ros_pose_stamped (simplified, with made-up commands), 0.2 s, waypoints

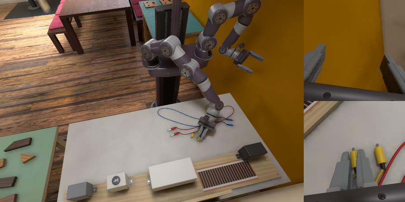R 561 -2 18, 55 -56 -62, -71 -70 0, 13. L 277 436 258, 85 52 -7, 45 -80 -40, 94. Base. Camera 877 -330 897, -60 9 -79, 21 98 -5
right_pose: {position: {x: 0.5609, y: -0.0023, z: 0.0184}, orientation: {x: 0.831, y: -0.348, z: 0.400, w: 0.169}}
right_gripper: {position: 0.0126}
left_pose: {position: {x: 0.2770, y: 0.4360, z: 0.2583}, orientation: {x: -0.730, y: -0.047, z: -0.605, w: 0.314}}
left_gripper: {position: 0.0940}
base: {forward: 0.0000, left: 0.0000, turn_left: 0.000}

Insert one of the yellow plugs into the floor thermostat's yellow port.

right_pose: {position: {x: 0.5597, y: -0.0038, z: 0.0141}, orientation: {x: 0.833, y: -0.348, z: 0.396, w: 0.171}}
right_gripper: {position: 0.0000}
left_pose: {position: {x: 0.2773, y: 0.4359, z: 0.2585}, orientation: {x: -0.730, y: -0.046, z: -0.604, w: 0.315}}
